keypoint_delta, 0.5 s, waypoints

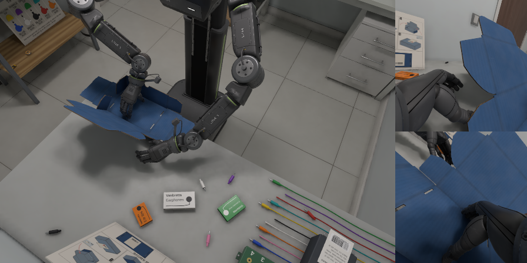R -235 927 647, -2 100 -3, -50 -4 -87, 81, tips 13 -11 103, 18 89 104, 2 89 105, -11 90 102, -23 88 86. L -174 899 447, -70 59 39, 60 19 78, 54, tips 13 -6 104, 17 -73 105, 3 -73 105, -11 -74 102, -23 -72 92. Base. Camera 1740, 3 86 50, 100 -3 0

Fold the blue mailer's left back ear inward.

R499511496504497509506505507t501503501i500500501m509501502r500500500l500500500 L522494534495487510506515489t500499500i500500500m500500500r500500500l499497499 B500500500
